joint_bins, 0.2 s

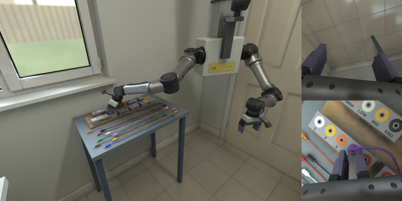R joints 74 34 108 81 -64 -49 -19, 180 -859 871, -9 -54 -83, -96 25 -6, 17. L joints 40 13 -62 95 41 -102 64, 448 8 766, 0 0 -100, 0 -100 0, 94. Torso joints 311. Base. Camera 1133 -692 1371, -90 12 -43, 15 99 -5

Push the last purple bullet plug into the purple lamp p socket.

132 124 124 136 128 125 125 46 128 128 128 128 128 128 128 255 128 128 128 128
